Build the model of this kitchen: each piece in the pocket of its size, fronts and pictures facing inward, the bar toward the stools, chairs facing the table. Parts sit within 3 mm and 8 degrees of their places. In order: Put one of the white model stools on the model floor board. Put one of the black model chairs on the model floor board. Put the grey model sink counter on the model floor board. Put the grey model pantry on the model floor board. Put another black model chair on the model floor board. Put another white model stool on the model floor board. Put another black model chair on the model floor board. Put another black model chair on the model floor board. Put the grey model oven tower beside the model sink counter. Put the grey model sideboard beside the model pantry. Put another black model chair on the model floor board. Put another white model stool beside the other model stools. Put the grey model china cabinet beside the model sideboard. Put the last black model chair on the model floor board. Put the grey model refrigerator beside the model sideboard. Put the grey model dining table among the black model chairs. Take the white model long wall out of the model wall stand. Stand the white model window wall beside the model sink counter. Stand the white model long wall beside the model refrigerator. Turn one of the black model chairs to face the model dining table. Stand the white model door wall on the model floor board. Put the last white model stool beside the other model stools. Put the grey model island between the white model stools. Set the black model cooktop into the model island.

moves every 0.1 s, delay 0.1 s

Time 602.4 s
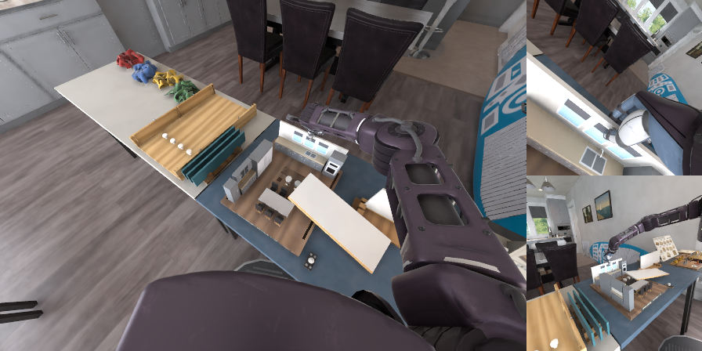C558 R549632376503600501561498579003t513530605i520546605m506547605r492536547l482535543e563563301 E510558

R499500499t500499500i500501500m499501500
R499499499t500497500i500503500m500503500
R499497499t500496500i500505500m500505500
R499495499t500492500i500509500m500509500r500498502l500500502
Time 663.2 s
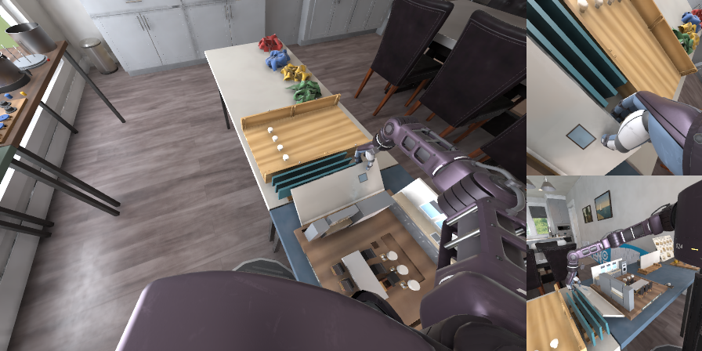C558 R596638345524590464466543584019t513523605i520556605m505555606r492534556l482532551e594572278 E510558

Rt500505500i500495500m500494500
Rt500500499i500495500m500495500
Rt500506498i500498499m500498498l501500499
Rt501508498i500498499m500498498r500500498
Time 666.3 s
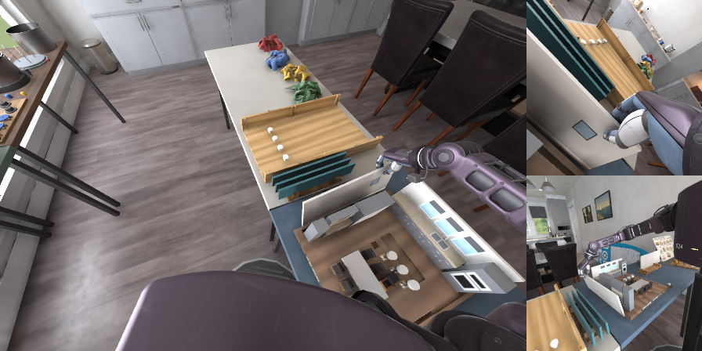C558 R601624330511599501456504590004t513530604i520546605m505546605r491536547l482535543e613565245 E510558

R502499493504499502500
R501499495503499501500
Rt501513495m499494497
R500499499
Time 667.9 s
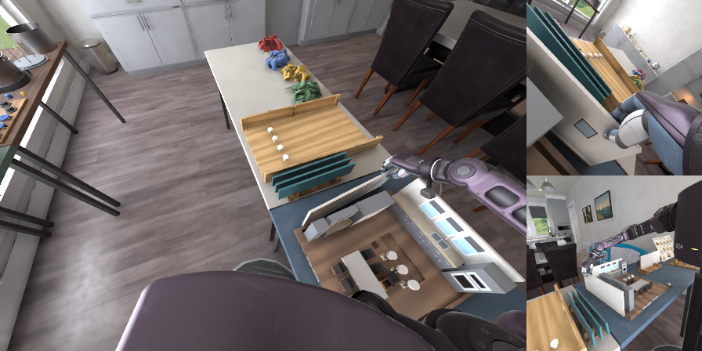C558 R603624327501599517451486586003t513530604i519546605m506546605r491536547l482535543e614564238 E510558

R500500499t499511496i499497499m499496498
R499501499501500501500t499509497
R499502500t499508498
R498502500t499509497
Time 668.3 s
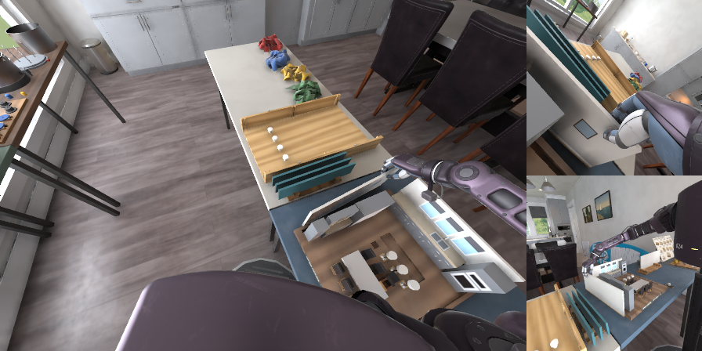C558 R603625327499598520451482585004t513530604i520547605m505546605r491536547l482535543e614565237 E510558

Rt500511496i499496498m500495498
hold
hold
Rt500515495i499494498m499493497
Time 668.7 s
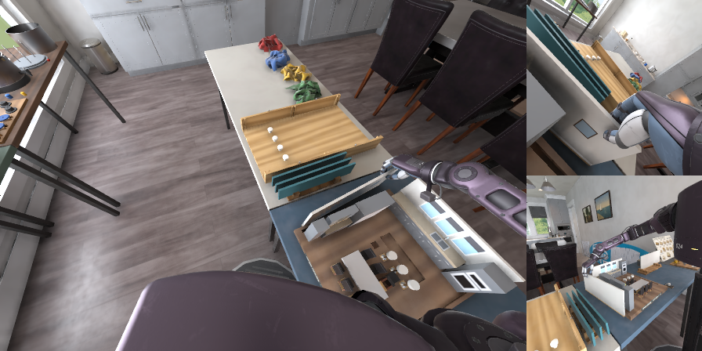C558 R603625327499598520451482585004t513530604i519547604m505546605r491536547l482535543e614565237 E510558

Rt501517494i499492498m499492496
R499499500t501519493i499492497m499491495
R499499501499500499500t501517493
R498499502498500499500t500514495i499494498m500493497
R498499502498500499500t500512496i499495499m501495498
R498500502i499495498
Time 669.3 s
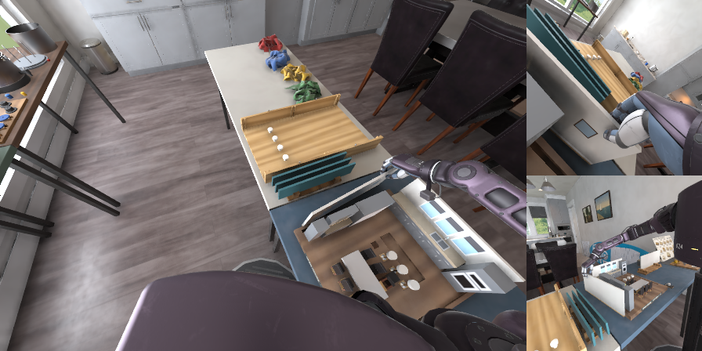C558 R603625328500598519451484585003t512530604i520546605m504546605r491536547l482535543e614565238 E510558

Rt500510497i499496499m500495498
Rt499508497i500497498m500496498
Rt499506498i500498499m499497499
Rt499505498i500499499m500498499r500499501l501499501
Rt500503499i500499500m500499499l500500501
Rt500501500i499500500m501500500r500501500l500501500
Rt500498500i500502500m500502500r500501499l500501499
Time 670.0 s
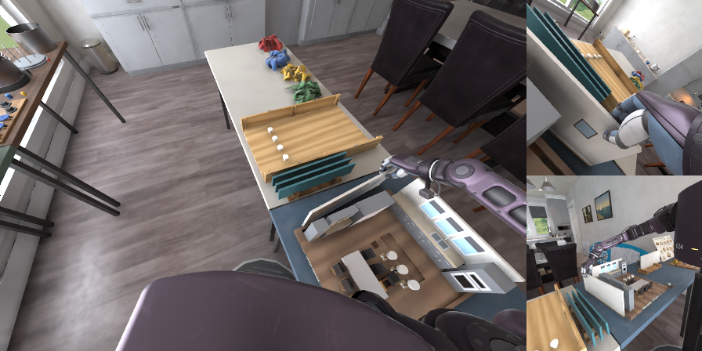C558 R603625328500598518451485586006t512529604i520548605m506547605r491535548l481535544e614566239 E510558

Rt500496500i500504500m500504500
Rt500493500i500507500m500509500r500499501l500499501
Rt500495500m500507500r500498505l500499503
Rt500498500r500499504l501498504
Rl501497503
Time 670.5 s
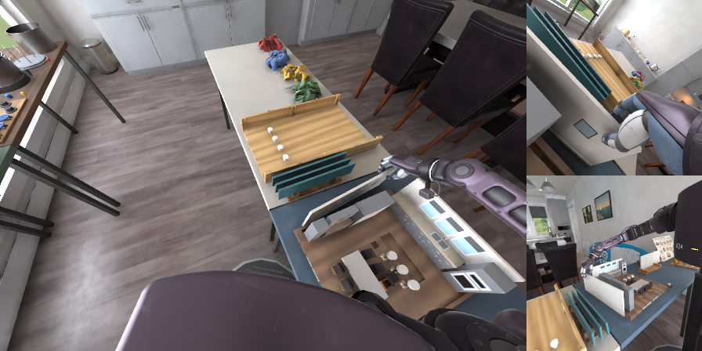C558 R603625328500598518451485586018t512523605i520554605m506554606r492535549l481535544e614566239 E510558

Rr500500502l501498503
hold
Rr500500502
Rr500500502l500500501
Rl500500501
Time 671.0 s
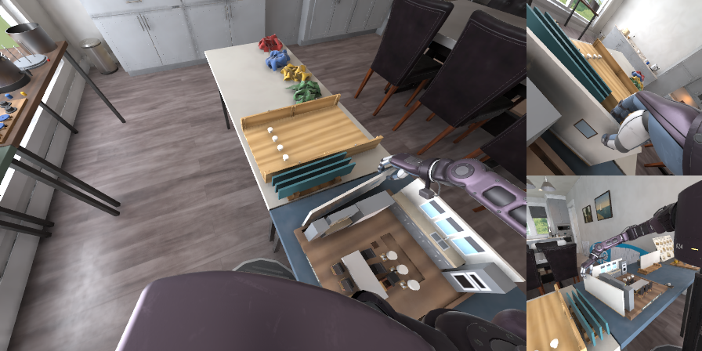C558 R603625328500598518451485586019t512523605i520555605m506555605r492535554l482532549e614566239 E510558

R498498499
R498494499r500499501
R499488500l500501501
R499482500
R494480497498501500500
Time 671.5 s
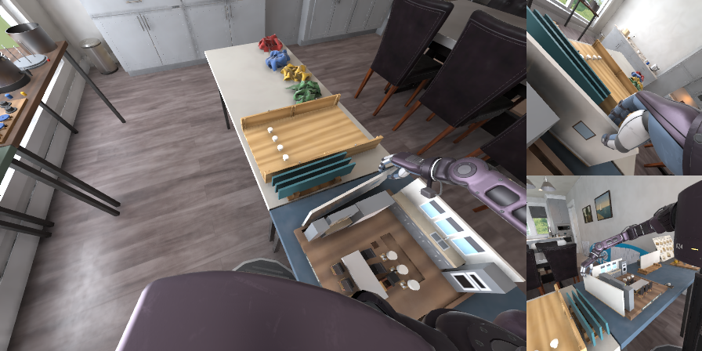C558 R602623328500598518451485586019t512523605i520555605m506555605r492534555l482532549e614565238 E510558

R486481493497501500500
R478485490496501501500
R473491487496501501500
R471495486497501501500
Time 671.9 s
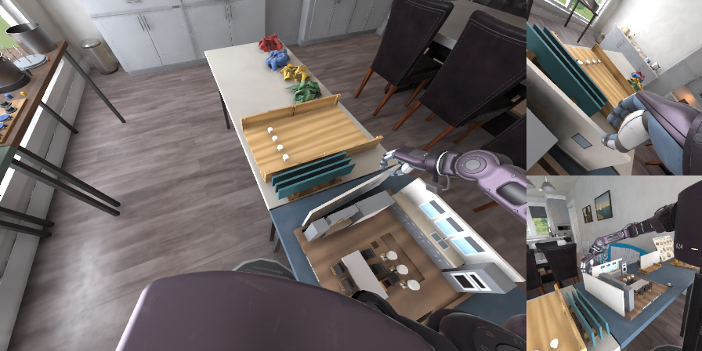C558 R598616326500599514452487587019t512523605i519555605m506555605r492534555l482533550e615561236 E510558

R472497486497501501500
R472499486497500501500
R471501487497500501500
R473502487497501500500
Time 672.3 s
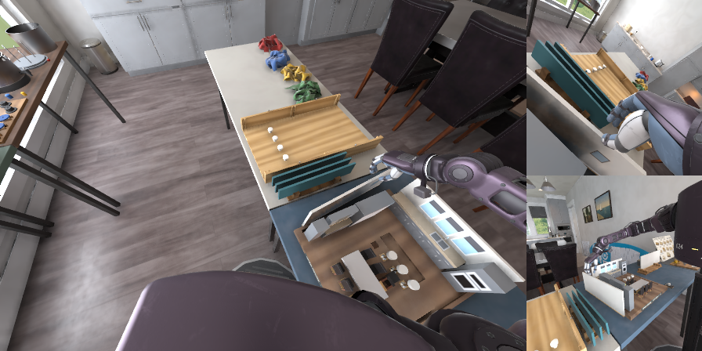C558 R586614320499600510453491588019t512523605i519555605m506555605r492534555l482533550e616559233 E510558

R476503488497501500500
R482504491497500501500
R488505495497500501500
R493506498e500498504
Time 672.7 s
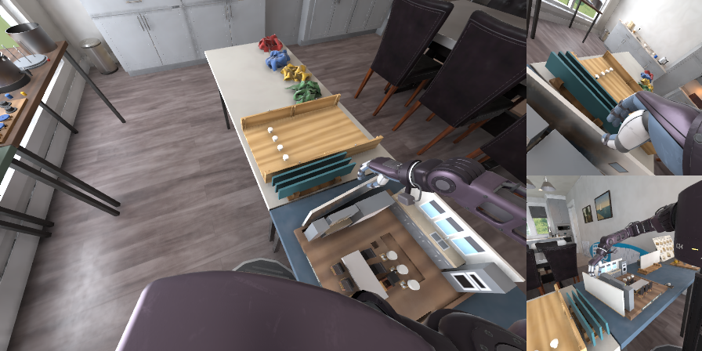C558 R576616315499600506454494589019t512523605i519555605m506555605r492534555l482533550e616560233 E510558

R496508500e500499503
R499510500
R499512499
R499511500500500500500
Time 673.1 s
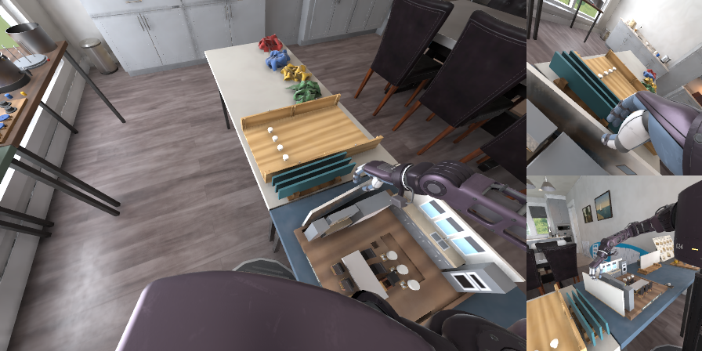C558 R575619314498600504454496589019t512523605i520555605m506555605r492534555l482533550e616560234 E510558

R499509500
R499507500
R499504500
R499502500
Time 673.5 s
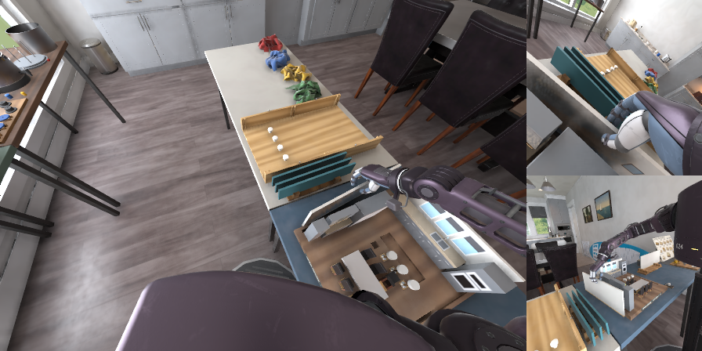C558 R575623314498600504454496589019t512523605i519555605m506555605r492534555l482533550e615562235 E510558

hold
hold
hold
Rt500505500i500496500m500494500
hold
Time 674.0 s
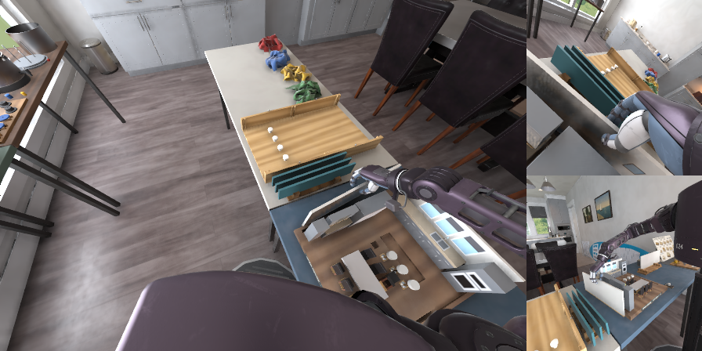C558 R575624314498600504454496589019t512524605i519555605m506555606r492534555l482533550e615562235 E510558

Rt500505500i500496500m500494500
Rt500505500i500496500m500496500
Rt500501499i500499500m500499499
Rt501511496i500495498m499494497r500500499l500500499
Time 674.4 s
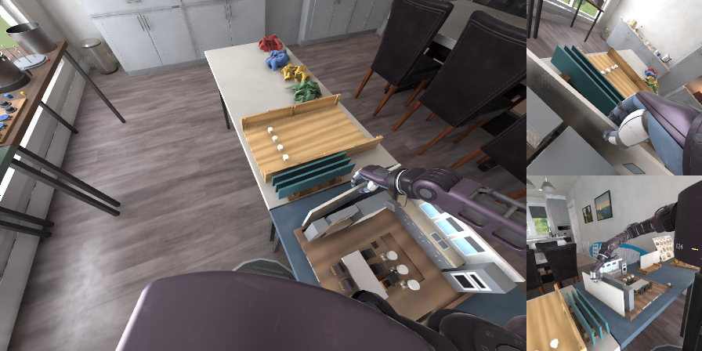C558 R575624314498600504454496589007t512529605i520550605m506549606r492534555l482533550e615562235 E510558

Rt503521491i499490496m499489494r500500498l500500498
Rt504531484i498485493m498484491r500500497l501500498
Rt505534480i497483492m498482489l501500498
Rr500500498l501501498
Rt504531482i497485493m496483491r500500498
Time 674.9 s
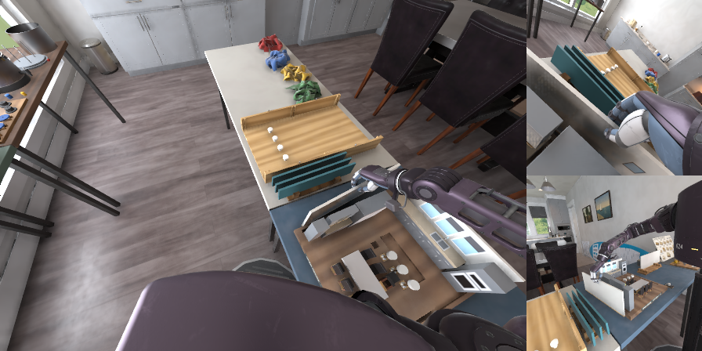C558 R575624314498600504454496589002t513533603i520547604m508547605r492534553l482533548e615562235 E510558

Rt505529484m498484492r500500498l500500498
Rt504528485i501486494m498485492r500500498l500500498
Rt502524488i498489496m498487493r500500498
R499498500t501521491i498491497m499489495r500500498l500500498
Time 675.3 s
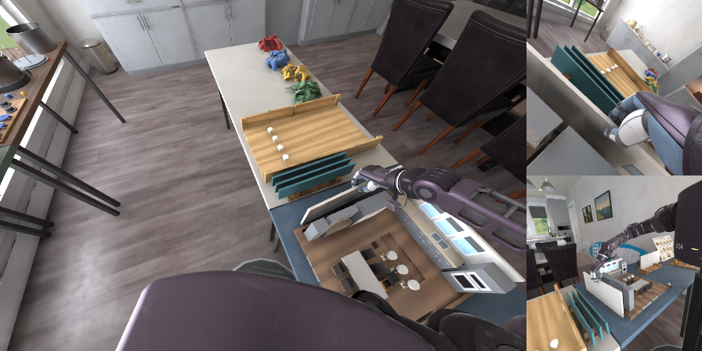C558 R575624314498600504454496589002t514532604i520547604m506547605r492533550l482534546e615562235 E510558

R499496500t500518492i499492497m499491495r500501498
R499493500t500515494i499493497m499492496l500501498
R499491500t500512496i499495498m499493497
R499488500t500511496r500501499
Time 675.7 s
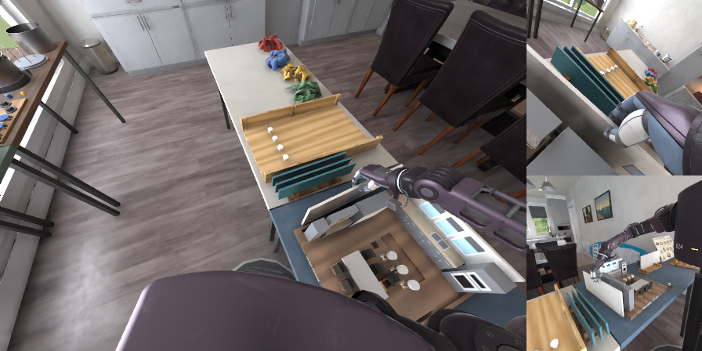C558 R575623314498600504454496589003t513532604i519548605m506547605r492534548l482534544e615561235 E510558

R499486499t500511496
R499486498m499494497
R498487497500501500500r499501499
R498489495500502499500
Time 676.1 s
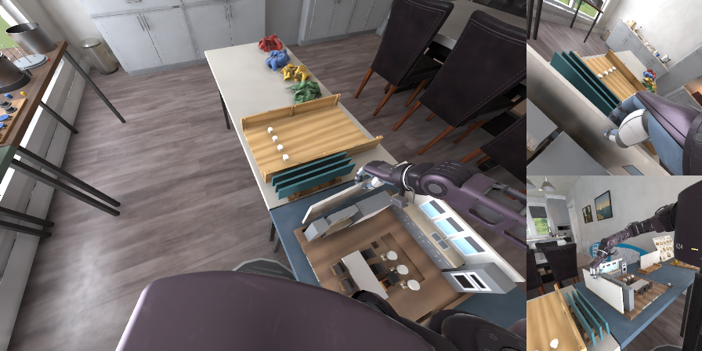C558 R575618314498600504454496589003t513531604i519548605m505547606r492535547l482535543e616560234 E510558

R499492492501503498500t500513495m500493496
R499495489501504498500t500514495i499494498m500492496
R499497489501504498500t500516494i499493497m500491496
R499498491501504499500
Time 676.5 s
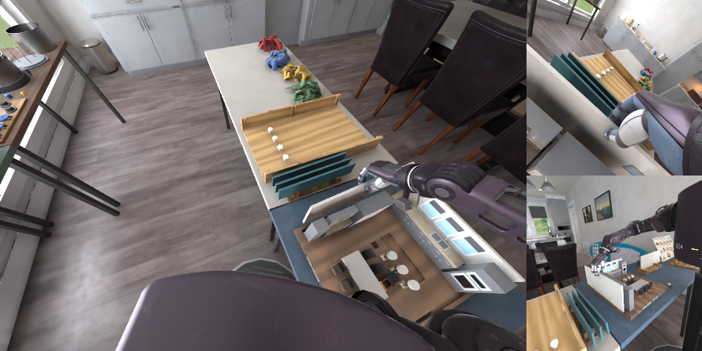C558 R575614311500600505458496591003t513531604i519548605m505547605r491536547l482535543e616557230 E510558

R498499493500503499500
R498499495
R499499498t500515494i499494498m499492496
hold
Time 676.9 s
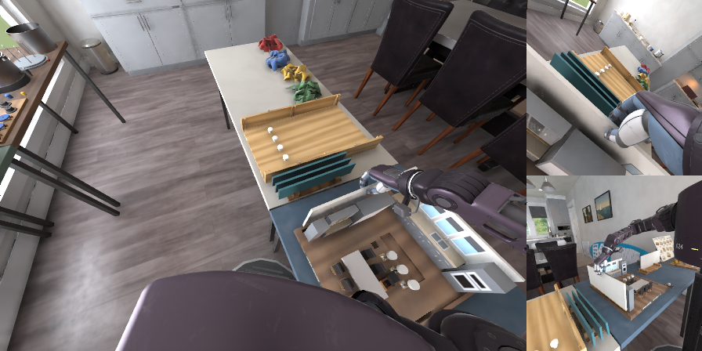C558 R575614308502600506462496592003t512531604i519547604m506547606r491536547l482535543e616556228 E510558

R499500500t500514495
hold
hold
Rt500513495i499495498m500493496
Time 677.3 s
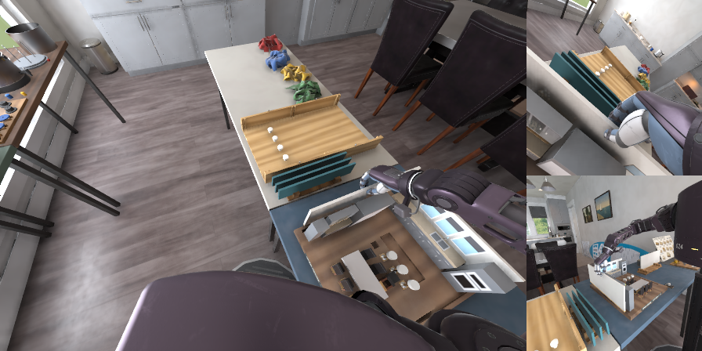C558 R575614307502600505462496592003t512531604i519547605m505547606r491536547l482535543e616556228 E510558

hold
hold
Ri500495498
hold
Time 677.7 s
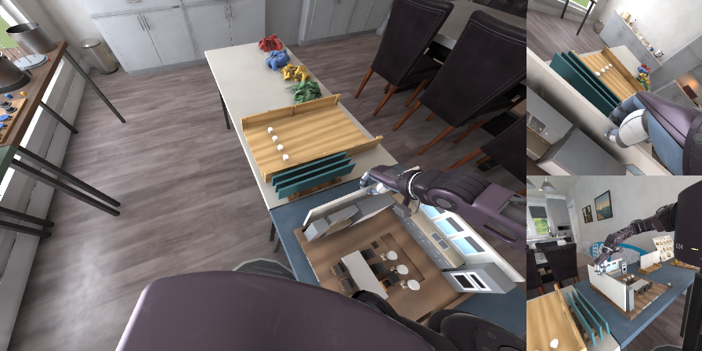C558 R575614307502600505462496592003t512531604i519548605m506547605r491536547l482535543e616556228 E510558

Rt500514495i499494498m499492496
hold
hold
hold
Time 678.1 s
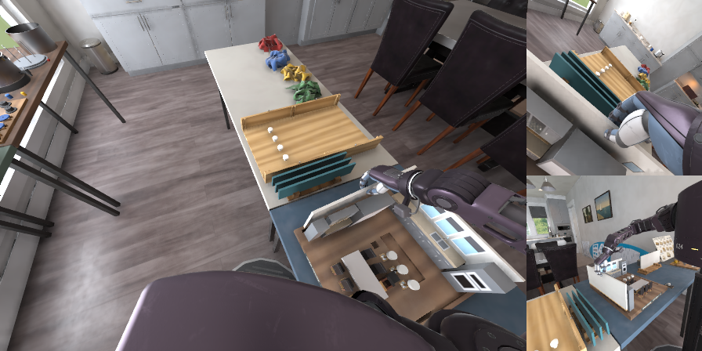C558 R575614307502600505462496592003t512531604i519547605m506547605r491536547l482535543e616556228 E510558

hold
R500500499
R500500498
R500500498t500513495i500495498
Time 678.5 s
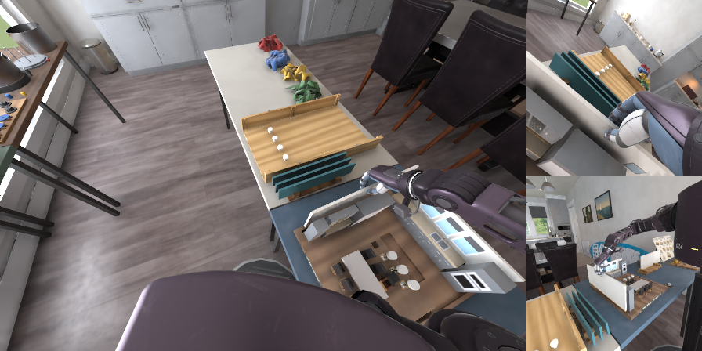C558 R575614307502600505462496592003t512531604i519547605m506547605r491536547l482535543e616556228 E510558

R500499498
R500499498
R500499498
R500500498
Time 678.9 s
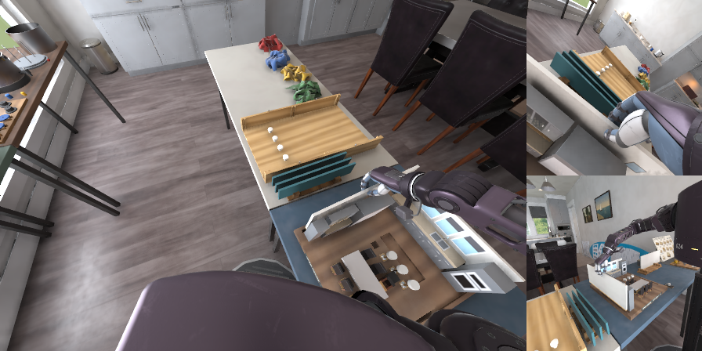C558 R576615307502600505462496592003t512531604i520547605m506547605r491536547l482535543e616556227 E510558

hold
hold
hold
R499500499500501500500
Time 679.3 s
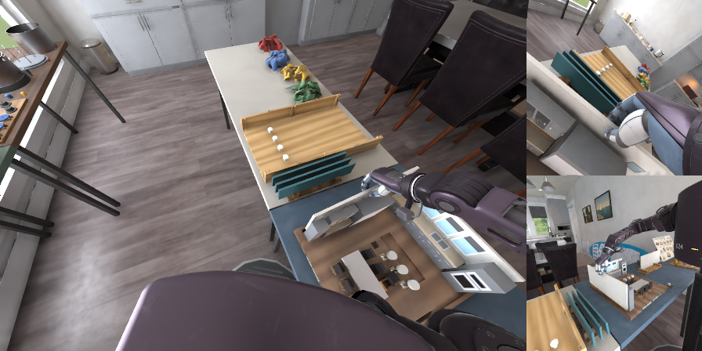C558 R576615306502600505462496592003t512531604i520547605m506547605r491536547l482535543e616555226 E510558

R499502499
R499502499
R499502499
R499503499
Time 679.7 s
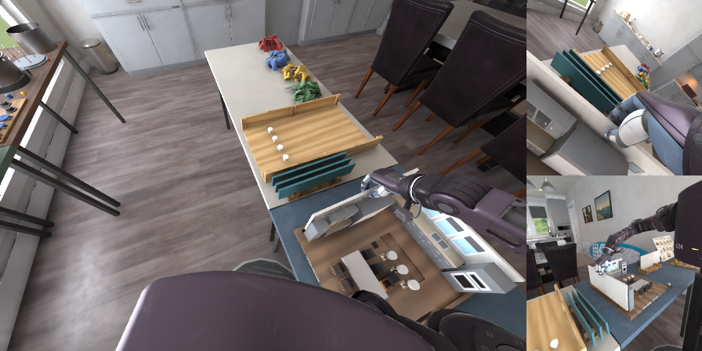C558 R576615306502600506463496593003t512531604i520547605m506547605r491536547l482535543e616555226 E510558

R499503499
R499502499
R499500498
R500500498500499500500
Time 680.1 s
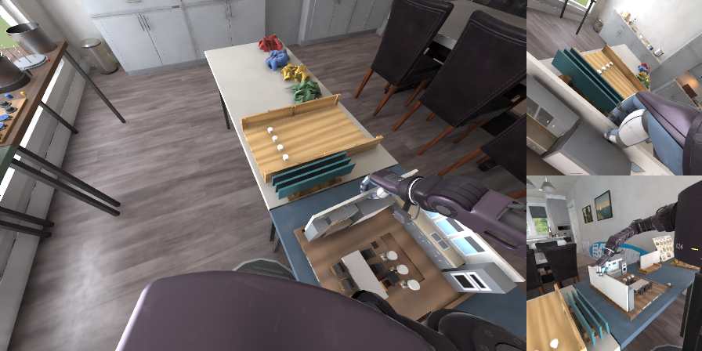C558 R576617305502600505462496593003t512531604i520547605m506547605r491536547l482535543e616556226 E510558

R500500498
R499500500500500500500
R497499502500501500500
R496499502500502500500
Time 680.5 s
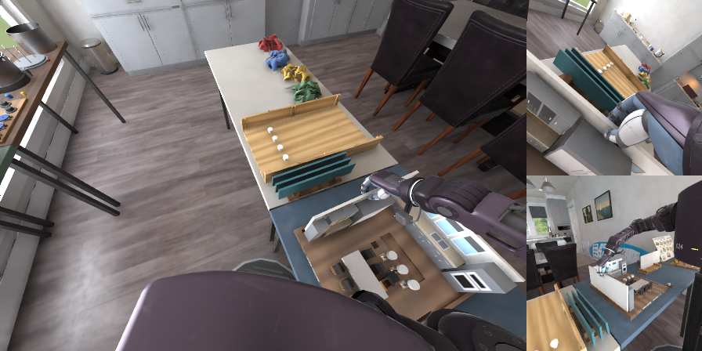C558 R576617305502600505462496592003t512531604i520547605m506547605r491536547l482535543e616555226 E510558

R495500501
R494501498t501513495m499493497
R494501496
R493500495
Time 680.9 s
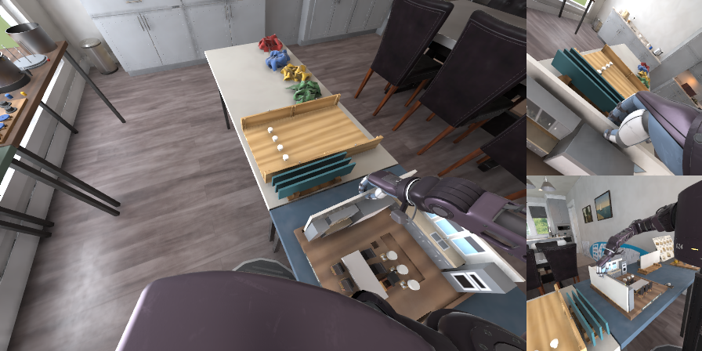C558 R575618305502600505464496593003t512531604i520547605m506547605r491536547l482535543e616556227 E510558

R493499496500499500500
hold
R497500499
hold
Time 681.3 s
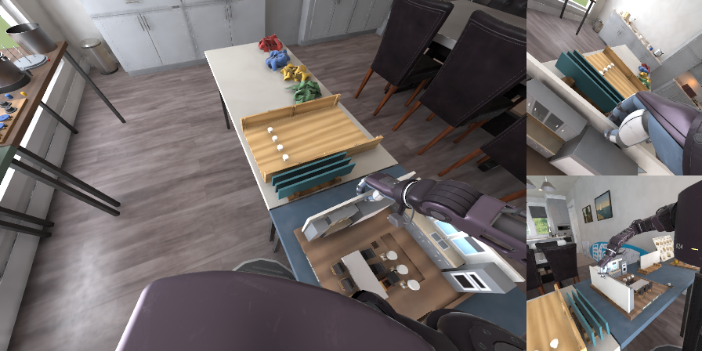C558 R573618304502600506463495593003t512531604i520547605m505547606r491536547l482535543e616556226 E510558

R497500499500500500500t502514495i499494498m499492496
hold
hold
R500502500499500501500
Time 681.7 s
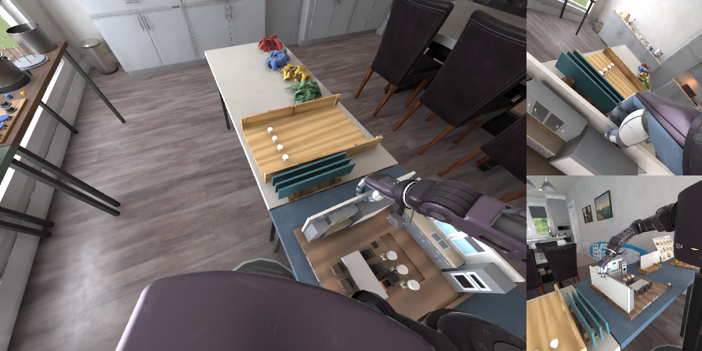C558 R573618304502600506463495593003t512531604i520547605m505547605r491536547l482535543e616556226 E510558

R501503501499500502500
R502503501499500503500
R502502501
R502501501499500502500
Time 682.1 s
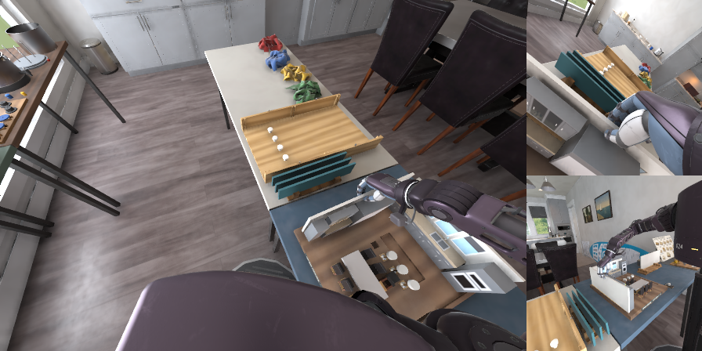C558 R574619304499600505463495593003t512531604i520547605m505547605r491536547l482535543e616556226 E510558

R502501501
hold
R501501501500500500500t502513495
hold
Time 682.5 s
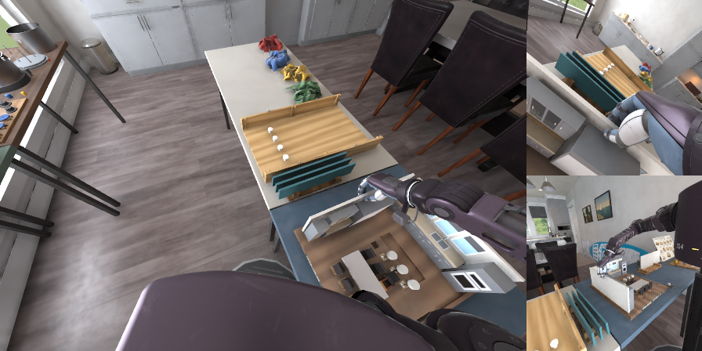C558 R575619304497600504463495593003t513531604i520547605m505547605r491536547l482535543e616556226 E510558

hold
R497499499501500498500
R495497499502500496500t501514495i498493497
R493497498501500496500
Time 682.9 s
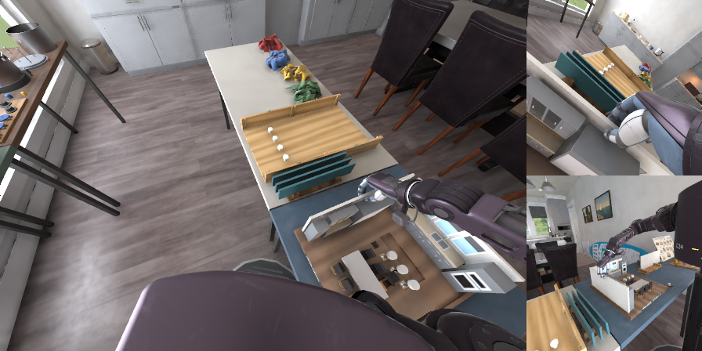C558 R574619304499600505463495593003t513531604i520547605m505547605r491536547l482535543e616556226 E510558

R493497498
R496499499500500500500m500492496
R499502500500500502500t503516494i499493497
R500503500499500503500
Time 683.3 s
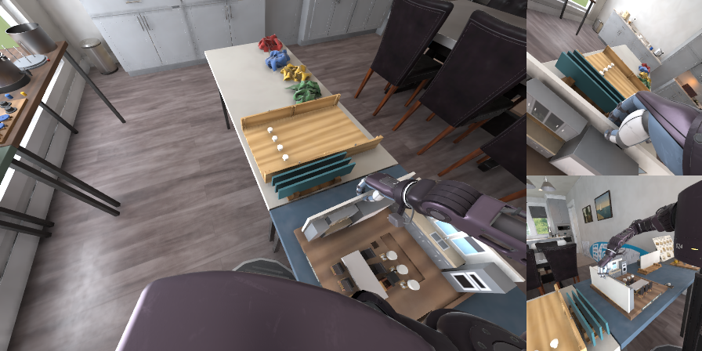C558 R573618304501600505463495593003t511531604i519547604m505547605r491536547l482535543e616556226 E510558

R501503501499500503500
R501502501499500502500
R502501501499500502500
Ri498492497
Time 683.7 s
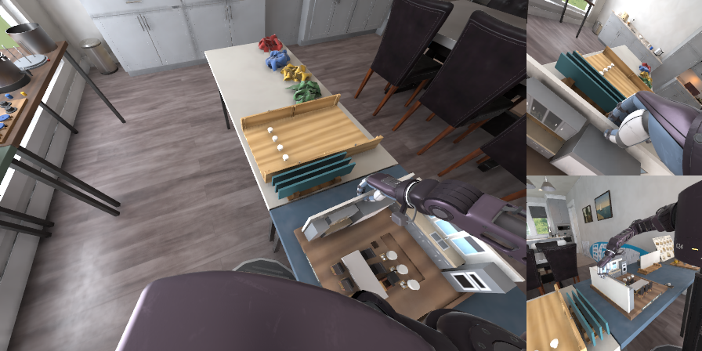C558 R574619304497600504463495593003t512531604i520547604m505547605r491536547l482535543e616556226 E510558

hold
hold
R500499501501500498500
R500497501501500497500
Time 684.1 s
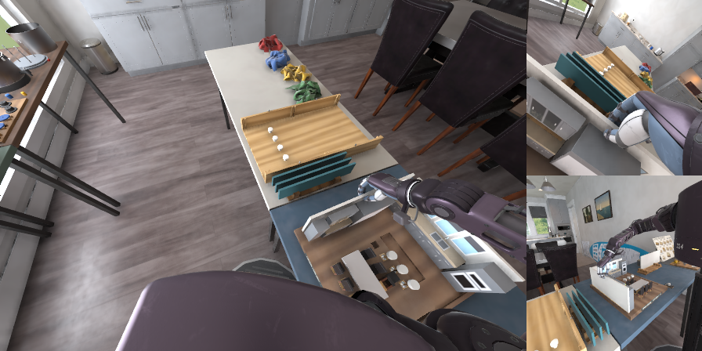C558 R575619304497600504463495593003t513531604i519547605m505547605r491536547l482535543e616556226 E510558

R500495501501500497500
R500494500501500497500
R500493500
R499493500501500499500
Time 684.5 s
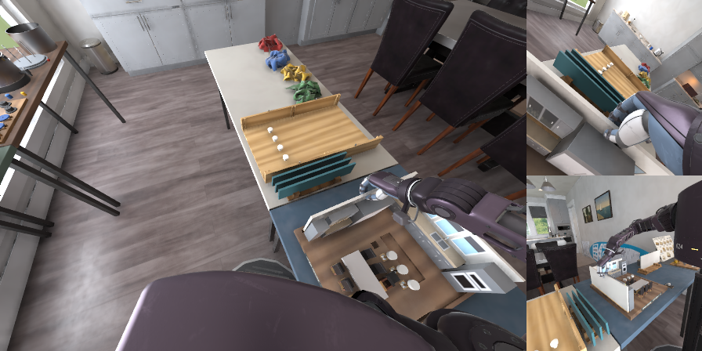C558 R575617305501600505463496593003t512531604i519547605m505547605r491536547l482535543e616556226 E510558

R500493501
R501495502
R500496503
R499498503t502515495
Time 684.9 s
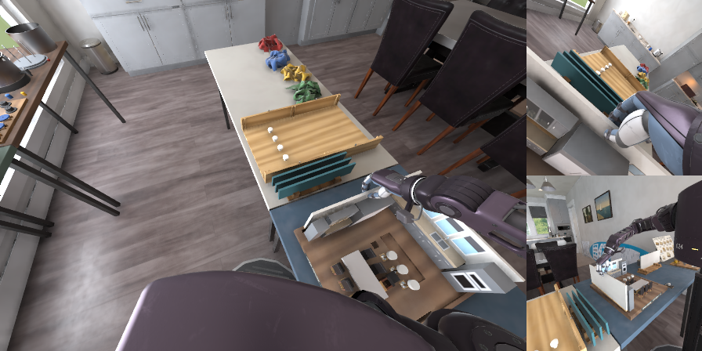C558 R576615305502600506463495593003t512531604i519547605m505547605r491536547l482535543e616555225 E510558

R499499502
R499499501500500499500
Rt502514495i499493497m500493497
Rt501513495m500494497
